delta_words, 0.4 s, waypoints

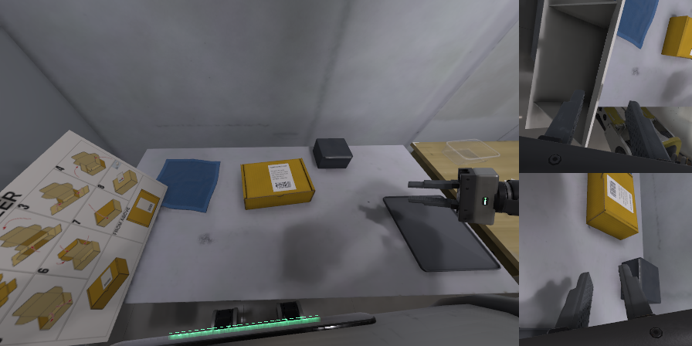R 392 368 241, -72 53 44, -23 -79 57, 30. L -505 242 156, 49 85 18, 86 -50 3, 47. Base. Head -5 50. Camera 546, 0 77 64, 100 0 0

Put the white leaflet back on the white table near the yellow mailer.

R right 0 L right 30 down 64 away 13 cw 1 tipleft 1 close 7 E500499
